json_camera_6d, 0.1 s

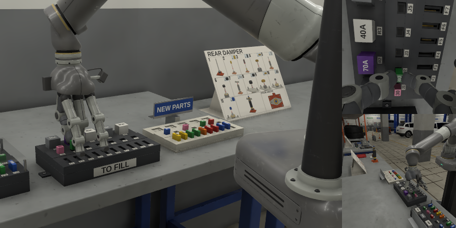R -236 55 1074, 1 97 22, 62 17 -76, 4, tips 0 -15 174, 30 94 177, 0 13 177, -30 95 177. Camera 1317, 4 -96 -29
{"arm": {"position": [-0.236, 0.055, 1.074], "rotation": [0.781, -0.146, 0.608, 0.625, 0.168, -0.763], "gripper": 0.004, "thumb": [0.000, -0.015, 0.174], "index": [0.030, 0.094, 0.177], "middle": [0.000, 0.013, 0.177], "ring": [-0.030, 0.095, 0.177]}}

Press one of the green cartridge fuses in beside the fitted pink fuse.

{"arm": {"position": [-0.237, 0.058, 1.075], "rotation": [0.781, -0.150, 0.606, 0.625, 0.175, -0.761], "gripper": 0.000, "thumb": [0.000, 0.017, 0.156], "index": [0.030, 0.094, 0.177], "middle": [0.000, -0.036, 0.143], "ring": [-0.030, 0.094, 0.177]}}
